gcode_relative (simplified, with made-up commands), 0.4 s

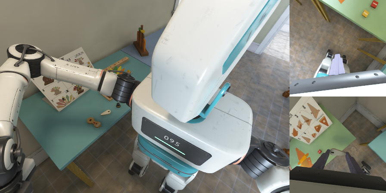R 498 -261 299, 34 0 -94, -81 -50 -30, 67. L 317 84 223, 0 0 -100, 50 -87 0, 0. Base. Camera 349 -1 820, -59 -29 -75, -52 85 7

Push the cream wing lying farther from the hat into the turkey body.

T1 G91 G1 X-0.9 Y-0.9 Z0.2 A0.0 B0.0 C0.0 S57.9
T2 G91 G1 X0.7 Y-0.5 Z0.0 A0.0 B0.0 C0.0 S0.4
M100 (base) 0.1 0.0 -9.4
